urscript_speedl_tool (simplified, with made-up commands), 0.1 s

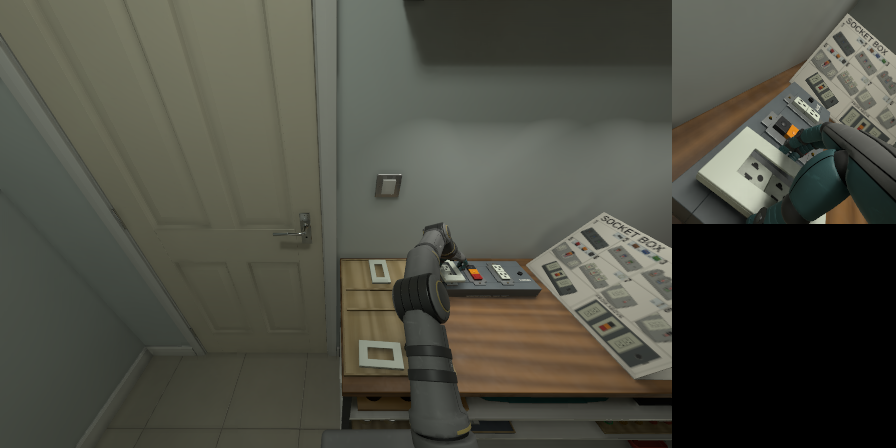R 413 597 585, 0 99 15, 100 0 0, 65, tips 13 0 105, 20 77 105, 6 77 105. Base. Camera 677, 0 57 82, 100 0 0

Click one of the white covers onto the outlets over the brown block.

speedl(in_tool([0.001, 0.005, 0.007, -0.05, 0.13, 0.04]), a=5)
rq_move(97)
set_thumb([0.000, 0.000, 0.000])
set_index([0.000, 0.000, 0.000])
set_middle([0.000, 0.000, 0.000])
set_base([0.000, 0.000, 0.00])
